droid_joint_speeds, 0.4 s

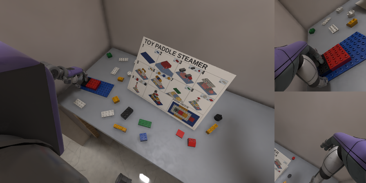R joints 131 44 -62 95 -100 107 -133, 493 -194 599, 0 0 -100, 100 0 0, 96, tips 15 -12 123, 21 106 124, 4 106 125, -13 107 122. L joints -5 71 -5 82 71 -19 5, 369 547 41, 2 1 -100, -99 -16 -2, 37, tips 15 -20 124, 24 -73 125, 6 -72 123, -10 -40 66. Torso joints 475. Base. Head 30 55. Camera 125 34 614, 50 29 -82, 50 -87 0

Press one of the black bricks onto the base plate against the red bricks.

[0.00, 0.00, 0.00, 0.00, 0.00, 0.00, 0.00, 0.00, 0.000, 0.000, 0.000, 0.000, 0.000, 0.000, 0.000, 0.000, 0.000, 0.000, 0.000, 0.000, 0.02, -0.02, -0.02, -0.02, 0.00, 0.00, -0.02, 0.58, 0.000, 0.000, 0.000, 0.000, 0.000, 0.000, 0.000, -0.003, 0.002, 0.000, 0.000, 0.000, -0.001, 0.000, 0.000, 0.000, 0.00, 0.00]
